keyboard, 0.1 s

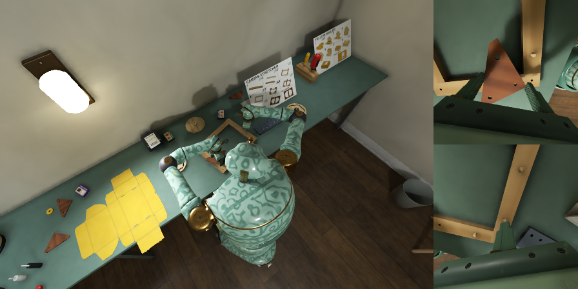R 112 1154 794, 0 100 0, 25 0 97, 0. L -98 1161 577, 0 100 -1, 45 0 -90, 87. Base. Camera 1999, -8 86 51, 100 9 0

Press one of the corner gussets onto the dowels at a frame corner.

L> d7 f1 w3 e7 x10
